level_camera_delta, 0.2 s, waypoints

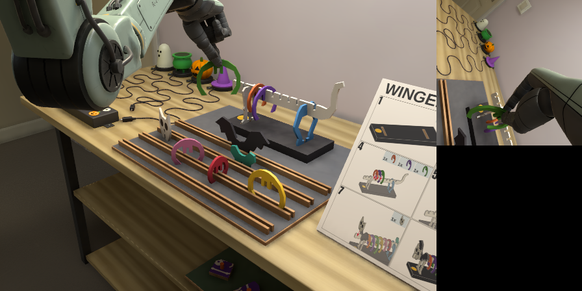R -5 242 939, 40 91 12, 13 -19 97, 0, tips 19 46 148, 23 63 150, 8 54 76, -14 51 67. Base. Camera 464, 0 44 90, 100 1 0

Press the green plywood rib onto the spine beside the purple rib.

R580480520501451499500t507532485i506469483m500500501r500500500 B500500500
